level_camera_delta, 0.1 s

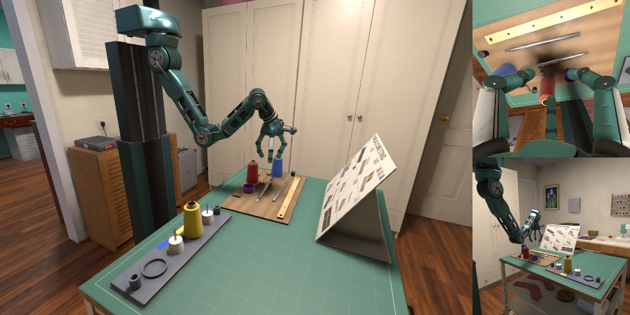R 142 289 869, -1 100 0, -93 -1 -36, 62, tips 0 -39 153, 34 20 153, -34 20 153. Base. Camera 452, 0 32 95, 100 0 0

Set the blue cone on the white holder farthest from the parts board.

R528504549500487499501t500501500i500500500m500500500 B500500500
